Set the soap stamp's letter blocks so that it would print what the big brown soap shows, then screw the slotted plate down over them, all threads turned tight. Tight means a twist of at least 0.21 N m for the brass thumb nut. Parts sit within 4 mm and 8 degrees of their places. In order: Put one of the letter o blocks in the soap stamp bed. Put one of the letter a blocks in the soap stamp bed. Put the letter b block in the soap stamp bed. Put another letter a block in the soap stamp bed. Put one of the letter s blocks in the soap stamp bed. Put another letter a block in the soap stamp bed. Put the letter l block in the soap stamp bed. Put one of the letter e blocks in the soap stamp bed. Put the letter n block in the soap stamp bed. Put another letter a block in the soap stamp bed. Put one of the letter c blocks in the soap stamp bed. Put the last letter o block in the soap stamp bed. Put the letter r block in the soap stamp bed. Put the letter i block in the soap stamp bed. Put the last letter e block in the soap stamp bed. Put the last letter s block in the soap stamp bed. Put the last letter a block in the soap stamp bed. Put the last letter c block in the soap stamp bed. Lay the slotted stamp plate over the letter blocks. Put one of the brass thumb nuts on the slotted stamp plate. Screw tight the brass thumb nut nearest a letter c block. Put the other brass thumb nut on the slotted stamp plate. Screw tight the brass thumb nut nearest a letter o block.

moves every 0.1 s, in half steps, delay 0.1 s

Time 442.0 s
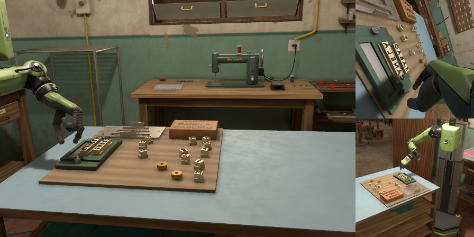C516 R419581481502587450600500504013t515528624i515566625m507544574r490540566e343536448

R500500502
hold
hold
hold
R522500505t500498500i500502500
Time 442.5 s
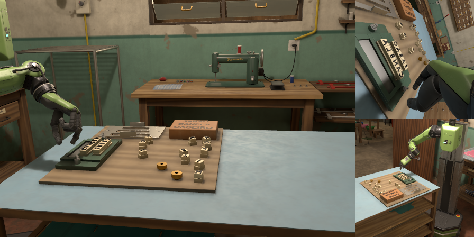C516 R418581481502587450600500503013t515528624i515566625m507544574r490540566e343536448

R549502512
R575502518
R591500522500494500500
R603500525500490500500
R609500525500486500500
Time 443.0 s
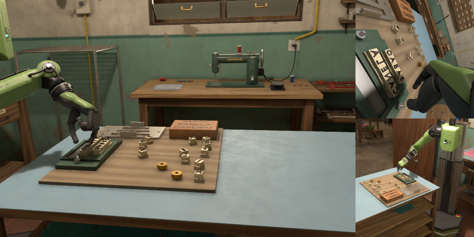C516 R436582485503587450600500506015t515526624i515568625m507544574r490540566e353556467

R613500527500484498500
R613500527500484498500
R613502525500484500500
R613502525500484498500
R613502525500484498500
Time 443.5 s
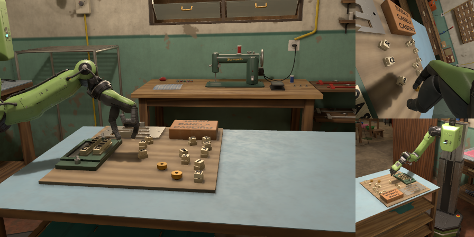C516 R466582492509587451598501519016t515526624i515568625m507544574r490540566e375562487

R613500525500486498500
R613502527500486498500
R611502527500486498500
R611502525500486498500
R609502523500486498500
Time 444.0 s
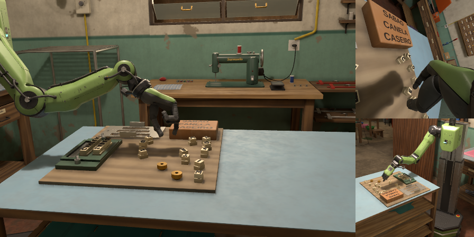C516 R496583499516587453595500532016t515526624i515568625m507544574r490540566e399553504

R597504521500488498500
R583504518500490498500
R561508513500492500500
R542512506500494500500
R520512501
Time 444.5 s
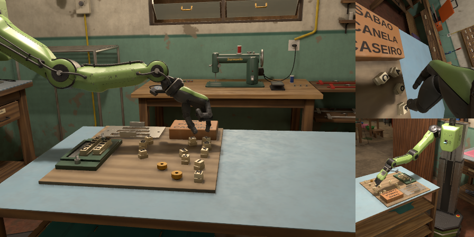C516 R518584504520587454591501541016t515526624i515568625m507544574r490540566e416533513

R506504500
R500502500500500498500
hold
hold
R498522506488486495500
